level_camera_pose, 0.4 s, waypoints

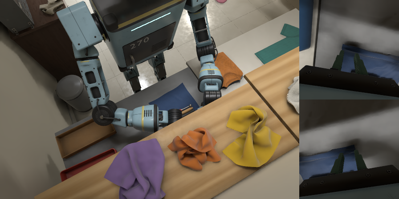R 82 999 192, 8 98 -16, -88 0 -47, 30. L 257 1001 290, 9 99 -15, -88 1 -47, 30. Base. Camera 1045, -5 93 37, 100 6 0
R520750298508598484412500453030 L564750322509599485412501453030 B500500500

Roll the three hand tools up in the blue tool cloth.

R521757298508598484412500453030 L566758320509598485412501453030
